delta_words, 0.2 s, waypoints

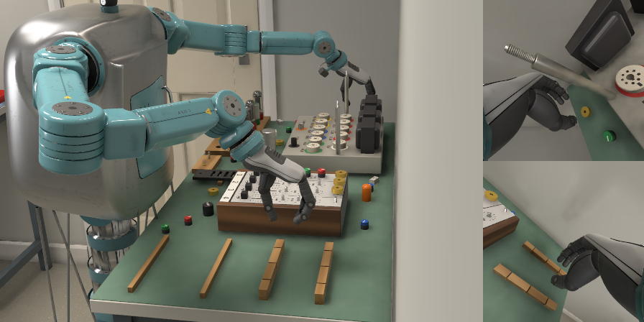R 51 513 1056, 0 100 0, 97 0 -23, 30, tips 15 24 124, 24 69 126, 6 69 125. L 327 563 1932, 1 97 25, -100 -1 8, 37, tips 15 -21 124, 24 -73 125, 6 -73 126. Base. Camera 643, -2 36 93, 100 6 0

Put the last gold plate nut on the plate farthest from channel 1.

R right 0 open 1t500500500i500501500m500500500 L down 31 away 1 ccw 1t500500500i500500500m500500500 B500499500
